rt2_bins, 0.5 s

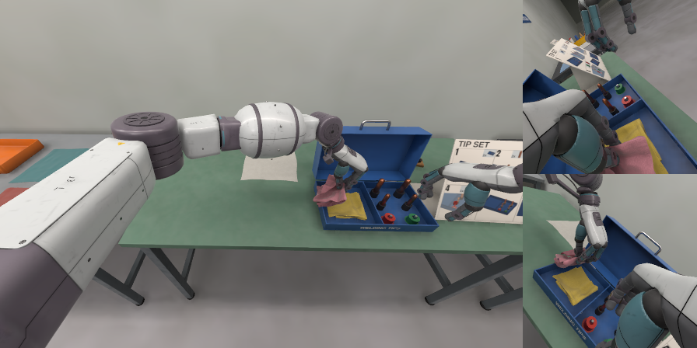R 530 -484 214, 0 0 -100, 95 30 0, 55, tips 21 20 153, 30 95 155, 6 96 154. L 681 -295 126, 0 -1 -100, 1 100 -1, 0, tips 21 -47 154, 34 -62 155, 5 -62 155. Base. Head 0 44. Camera 198 0 646, 72 0 -69, 0 -100 0

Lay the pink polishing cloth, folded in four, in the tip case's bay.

0 128 128 128 128 128 128 137 128 128 128 128 128 128 128 128 128 128 106 114 128 128 128 255 128 128 128 128 128 128 128 128 128 128 128 128 128 128
